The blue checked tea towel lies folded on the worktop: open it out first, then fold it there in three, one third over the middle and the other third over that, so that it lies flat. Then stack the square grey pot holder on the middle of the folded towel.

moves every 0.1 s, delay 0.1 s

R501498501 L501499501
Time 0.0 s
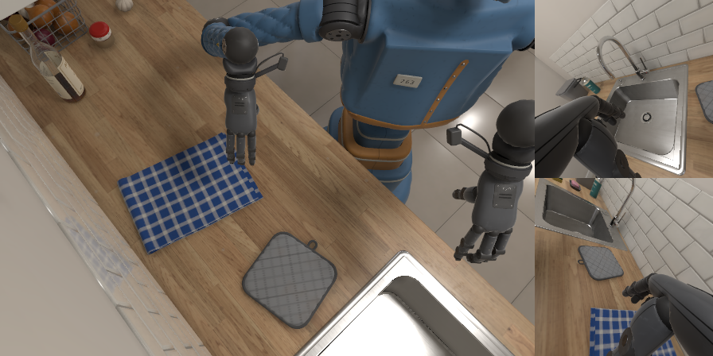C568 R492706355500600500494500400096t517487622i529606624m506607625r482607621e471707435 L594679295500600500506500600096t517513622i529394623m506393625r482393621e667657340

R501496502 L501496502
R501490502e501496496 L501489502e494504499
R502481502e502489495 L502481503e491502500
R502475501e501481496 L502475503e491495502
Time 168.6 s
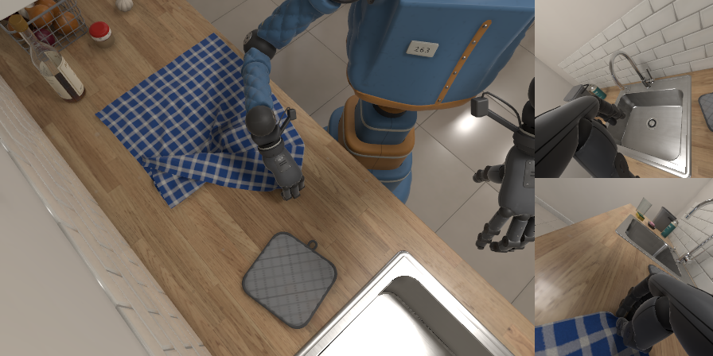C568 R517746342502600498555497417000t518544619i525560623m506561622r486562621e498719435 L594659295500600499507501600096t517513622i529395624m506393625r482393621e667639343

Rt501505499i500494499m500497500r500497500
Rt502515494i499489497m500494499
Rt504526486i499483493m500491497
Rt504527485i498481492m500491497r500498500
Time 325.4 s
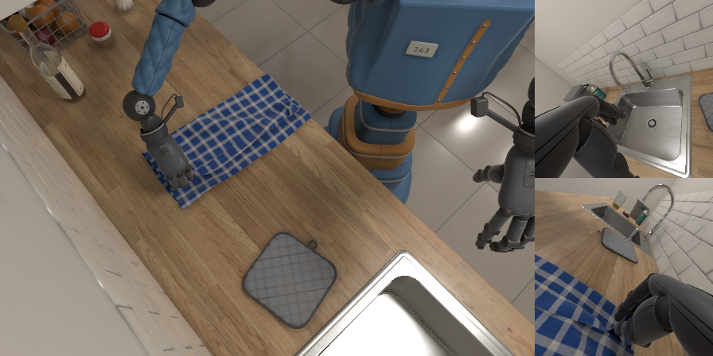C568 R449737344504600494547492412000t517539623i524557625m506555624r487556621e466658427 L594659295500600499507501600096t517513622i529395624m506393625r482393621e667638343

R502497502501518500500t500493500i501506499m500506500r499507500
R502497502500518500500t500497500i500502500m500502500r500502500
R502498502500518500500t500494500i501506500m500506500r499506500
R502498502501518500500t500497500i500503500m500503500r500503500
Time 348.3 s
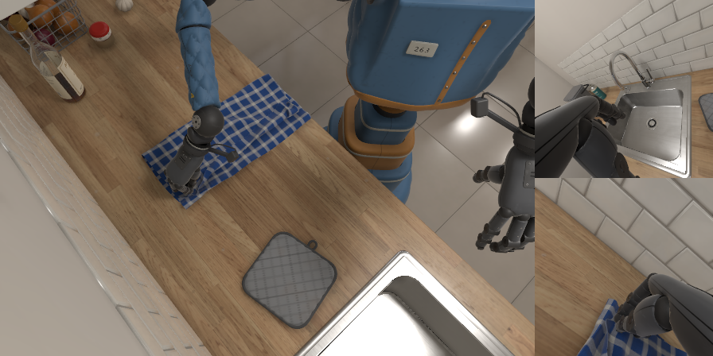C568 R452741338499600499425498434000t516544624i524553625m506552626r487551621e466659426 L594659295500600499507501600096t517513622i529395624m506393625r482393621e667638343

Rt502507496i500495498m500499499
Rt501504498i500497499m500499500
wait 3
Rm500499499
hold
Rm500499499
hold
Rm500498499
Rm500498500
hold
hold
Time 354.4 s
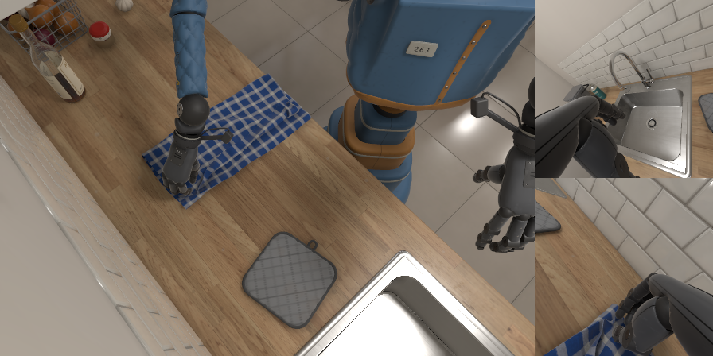C568 R452737338499600498454498411011t517533623i525561625m506559625r486560621e466655432 L594659295500600499507501600096t517513622i529395624m506393625r482393621e667638343

R502496506499481500500t499498501i500503500m500504500
R502496507498481500500
R501496508499481500500
R501497509499481501500
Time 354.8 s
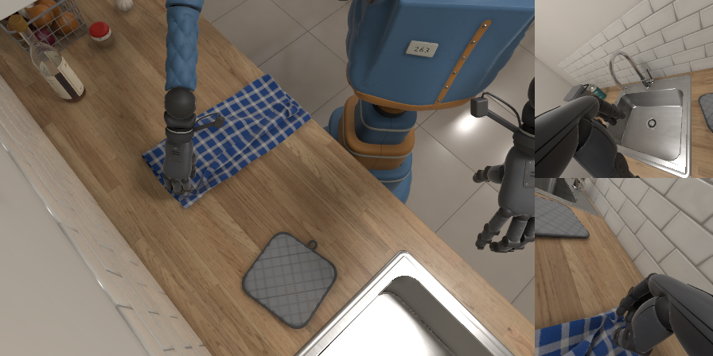C568 R452735340500600497481497402018t517529624i525564625m506564625r486564621e466653434 L594659295500600499507501600096t517513622i529395624m506393625r482393621e667638343

R502498508499481500500
R503498508499481500500
R503497507498481500500
R502497507498481500500
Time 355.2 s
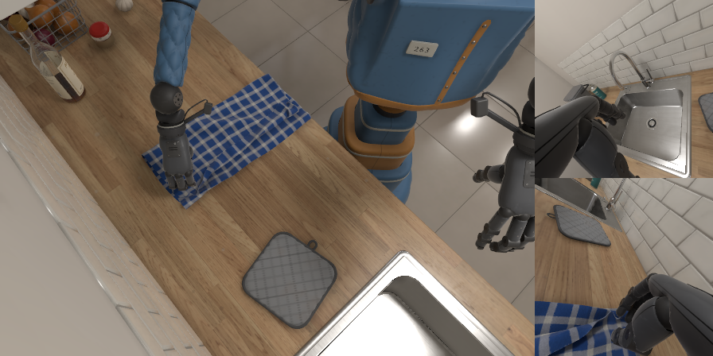C568 R452735343501600496509496401018t516530624i525564625m506564625r486564621e466653435 L594659295500600499507501600096t517513622i529395624m506393625r482393621e667638343

R502497507498481500500
R502498508499481500500
R500497507499481500500
R500498506498481500500
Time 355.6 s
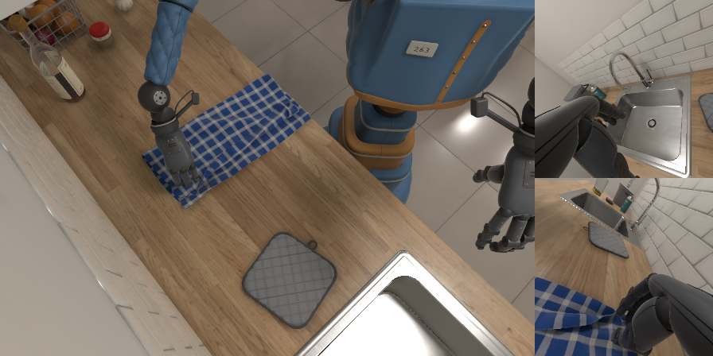C568 R452734346503600494536493407018t516530624i525564625m506564625r486564621e466654434 L594659295500600499507501600096t517513622i529395624m506393625r482393621e667638343

R501499505497481500500
R500498505497481501500
R500498505497481501500
R500498505497482500500
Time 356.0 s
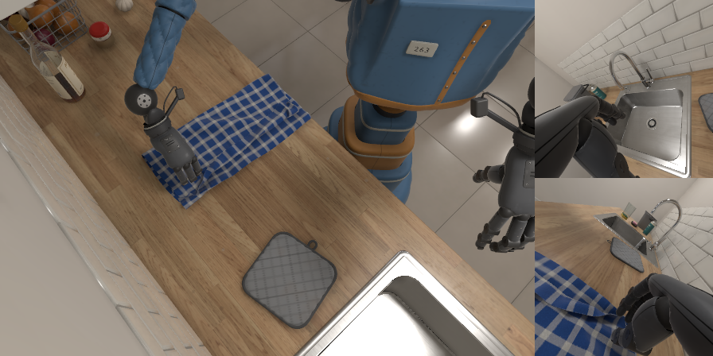C568 R452734348505599491561490422018t516530624i525564625m506564625r486564621e466657430 L594659295500600499507501600096t517513622i529395624m506393625r482393621e667638343

R500499505497482500500
R499499505497482500500
R499499505497482500500
R500499505497481500500
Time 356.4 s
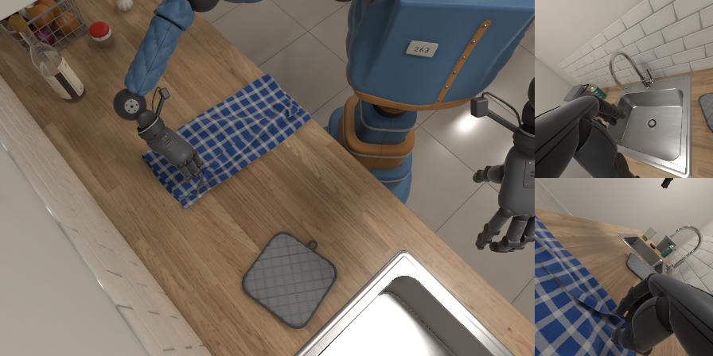C568 R451734350508599488580486442018t516530624i525564625m506564625r486564621e466661423 L594659295500600499507501600096t517513622i529395624m506393625r482393621e667638343

R500499505497481500500
R500498504497482501500
R500498504497482501500
R500499505497482500500
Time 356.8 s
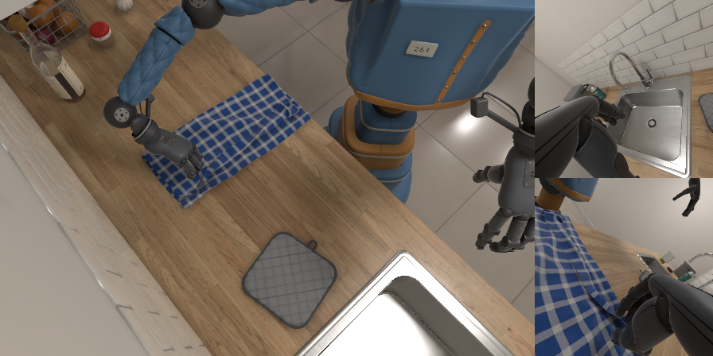C568 R451734351512598486593484468018t516530624i525564625m506564625r486564621e468665415 L594659295500600499507501600096t517513622i529395624m506393625r482393621e667638343

R500499504497485500500
R501498503498489500500
R501498503499494500500
hold
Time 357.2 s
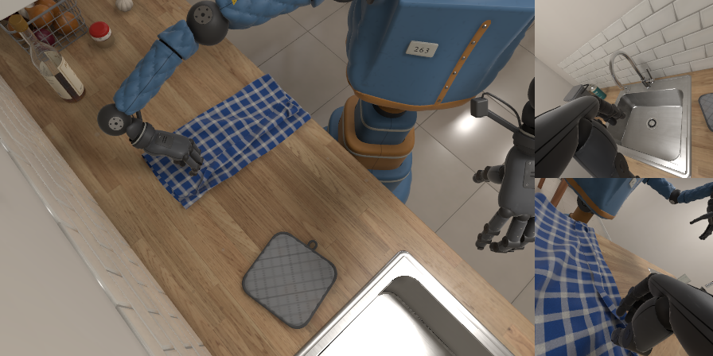C568 R450734352515598484598483490018t516530624i525564625m506564625r486564621e471669407 L594659295500600499507501600096t517513622i529395624m506393625r482393621e667638343

hold
R502498501
hold
hold
R502508501500500501500
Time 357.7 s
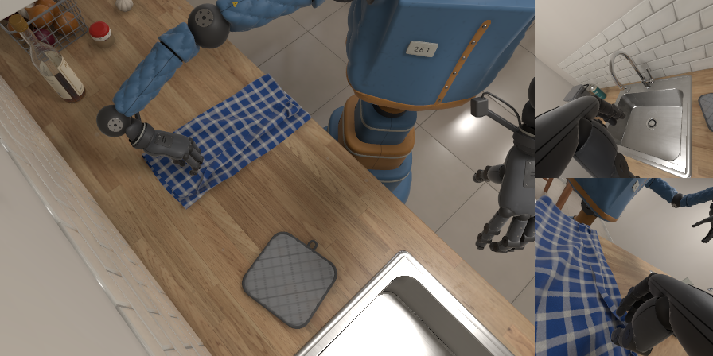C568 R450734353516598484598483492018t516530624i525564625m506564625r486564621e471669406 L594659295500600499507501600096t517513622i529395624m506393625r482393621e667638343

R502517501
R502519501
R502516502
R502513502
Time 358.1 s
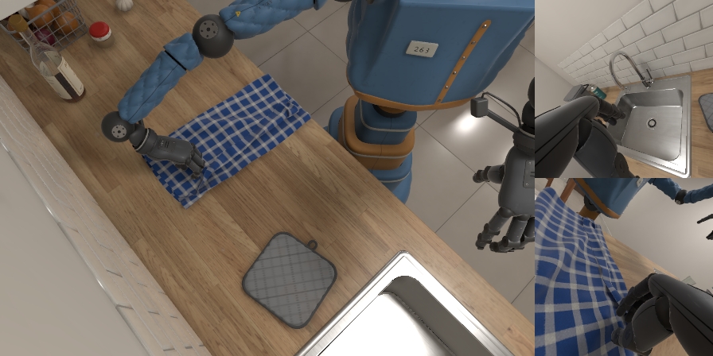C568 R450742352515598484598484492018t516530624i525564625m506564625r486564621e473673403 L594659295500600499507501600096t517513622i529395624m506393625r482393621e667638343

R502510502t500498500i500501500m500502500r500502500
R503505501500500501500t500497500i500503500m500503500r500503500
R507502501501500502500t501496500i500501500m500501500r500501500
R508502501501500503500t501491500i500505500m500504500r500504500
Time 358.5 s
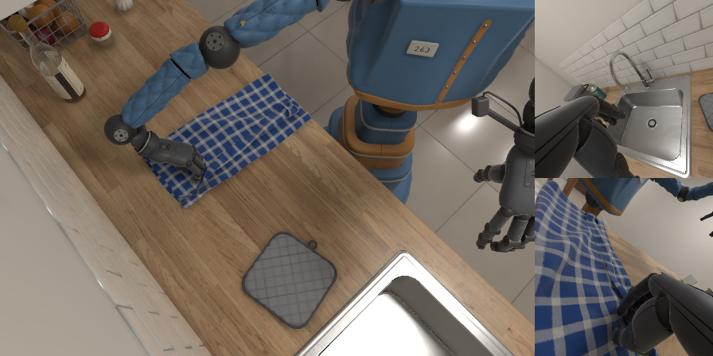C568 R450745352514598484598485492019t516530623i525566625m506566625r486566621e476677398 L594659295500600499507501600096t517513622i529395624m506393625r482393621e667638343

R508502501t501493500i500502500m500502500r500502500
R507502501500500501500t501489500i501506500m500506500r499506500
R507501501500500501500t501492501i500502500m500503500r500503500
R507501502500500501500t502488501i501507500m500507500r499507500
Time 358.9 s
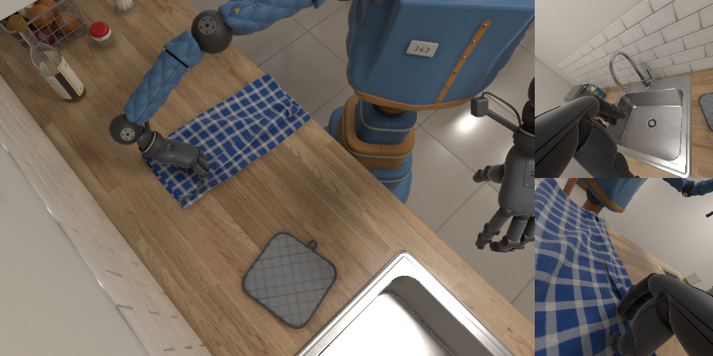C568 R452745352510598485599488491031t516523623i526571625m506571625r485571621e472673406 L594659295500600499507501600096t517513622i529395624m506393625r482393621e667638343

R506501502500500501500t502491501i500503500m500503500r500503500
R505502502500500501500t502487500i501507500m500507500r499506500
R505502502t502490500i500502500m500502500r500502500
R505502502501500500500t502486500i501506500m500506500r499506500
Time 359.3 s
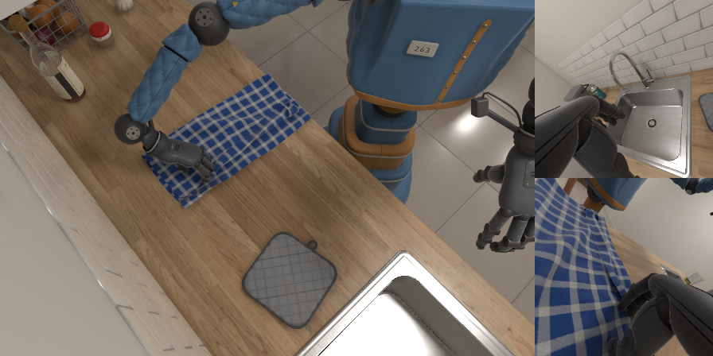C568 R454745352508598485599490492045t517516623i526577625m506577625r485577621e470671409 L594659295500600499507501600096t517513622i529395624m506393625r482393621e667638343

R505502502501500501500t502490500i500502500m500502500r500503500
R505502502t502486500i501507500m500507500r499507500
R504502502t502490500i500504500m500504500r500504500
R504502502t502487500i501507500m500507500r499507500
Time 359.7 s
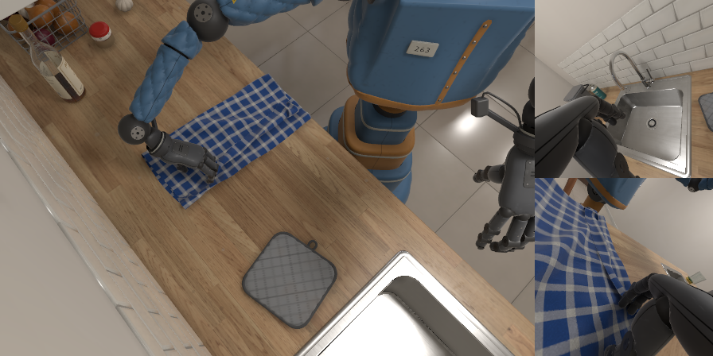C568 R456745352507599485599492491060t517506623i527582625m506582625r484583621e470670411 L594659295500600499507501600096t517513622i529395624m506393625r482393621e667638343

R504502502500500500500r500504500
R504502502t501489499i501506500m500506500r499506500
R505502502i500505500m500505500r500505500
R505501502t501493499i501506500m500506500r499506500
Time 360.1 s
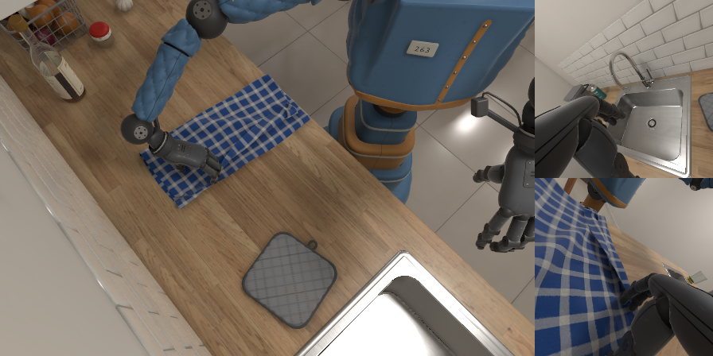C568 R457745352506599485599493491077t517495623i527589625m506589625r484589621e469669413 L594659295500600499507501600096t517513622i529395624m506393625r482393621e667638343

R505501502i500505500m500505500r500505500
R505501502500501500500t502496500i500505500m500505500r500505500
R505501502i500504500m500504500r500504500
R505500502t502497500i500504500m500505500r500505500
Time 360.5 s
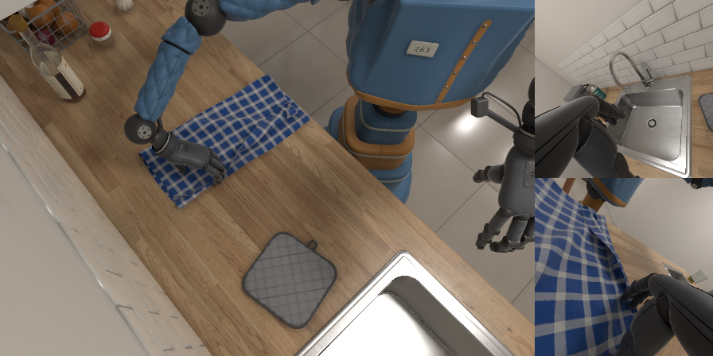C568 R458745352505599485599494491090t517490622i528596625m506596625r483596621e469668414 L594659295500600499507501600096t517513622i529395624m506393625r482393621e667638343

R505500502i500503500m500504500
R505500501t502498499i500505500m500505500r500505500
R504499502501500500500
R504492502i500503500m500504500r500504500
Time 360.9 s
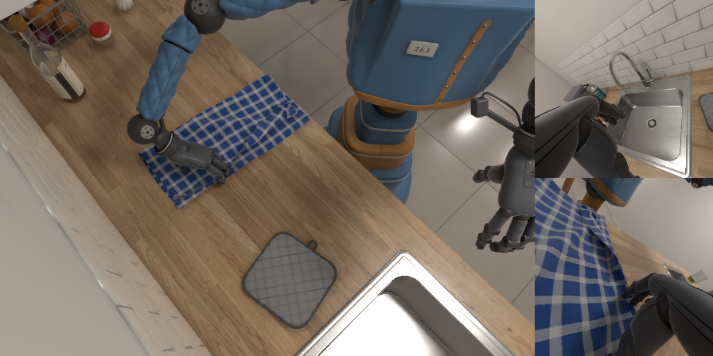C568 R460745351505599485599494491096t517486621i529602625m506601625r482602621e468668415 L594659295500600499507501600096t517513622i529395624m506393625r482393621e667638343

R504483503500500499500t500509503i500496500m500498500r500498500
R506479509499499498500t499512503i499494501m500496500r500496500
R510482517499499497500t499513502i500495500m500494500r501494500
R512487523500499496500t499513500i500494498m500490499r501491500
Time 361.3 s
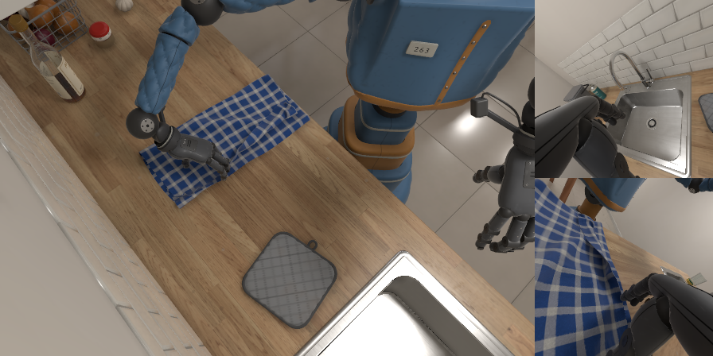C568 R462740354506599485599493492086t517495624i528595627m506600625r483600621e467664419 L594659295500600499507501600096t517513622i529395624m506393625r482393621e667638343

R514490525500498496500t499510500i500497498m500489500r501489500
R514492526500498496500t500511500m500488500r501489500
R514492525500498496500t500513500i500495499m500488500r501489500
R511493521500498496500t500511500i499490500m500488500r501489500
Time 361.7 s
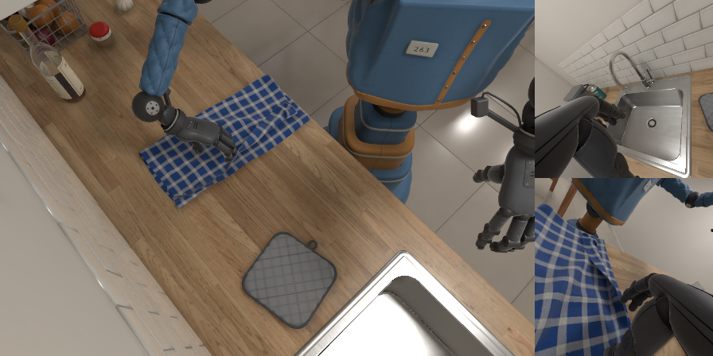C568 R467736364512598485599487494062t517509624i528590625m506586625r484587621e466658428 L594659295500600499507501600096t517513622i529395624m506393625r482393621e667638343

R508495515t500509500i499489500m500488500r501489500
R505497508t500508500i499489500m500488500r501488500
R503498503500500499500t500508500i499488500m500488500r501488499
Rt500509500i499487500m500495500r501494499
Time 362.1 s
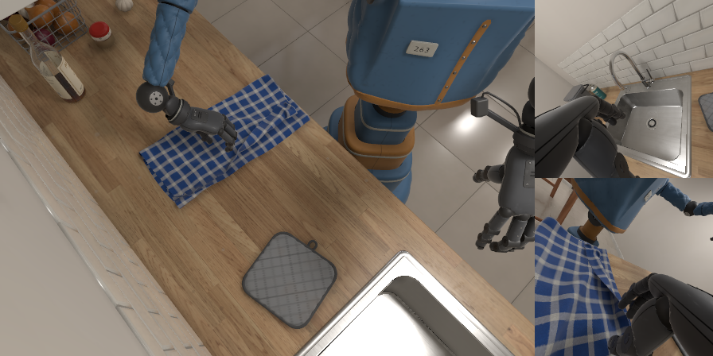C568 R470734370515598485599484495035t517521624i526576625m506570625r485572621e466654433 L594659295500600499507501600096t517513622i529395624m506393625r482393621e667638343

Rt500503500i499494500m500496500r501494500
Rt500504500i499494500
Rt501507498i500495499m500496499
Rt500503500i500497500m500499500
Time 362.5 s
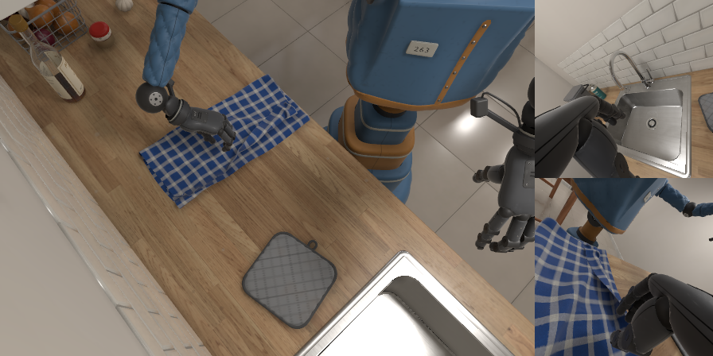C568 R470734370516598485598483495021t517528624i525566625m506565625r486565621e466654433 L594659295500600499507501600096t517513622i529395624m506393625r482393621e667638343

hold
hold
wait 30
R507500508500502500500
R513502516500505500500m500499500
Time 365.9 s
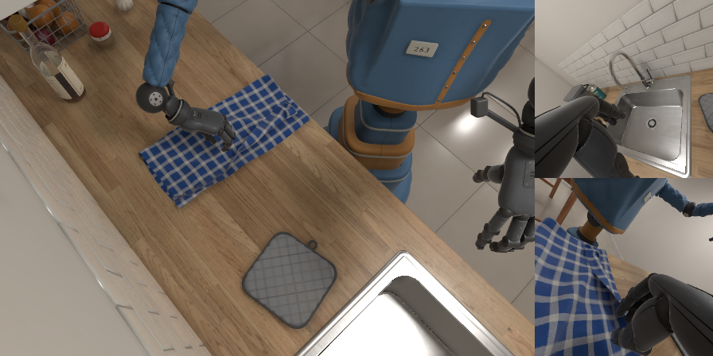C568 R470735370516598485598483495018t517530624i525564625m506564625r486564621e466654433 L594659295500600499507501600096t517513622i529395624m506393625r482393621e667638343

R519504525500509500500e502485523
R523504528501511500500e504484527
R516502519501507500500
R506500507
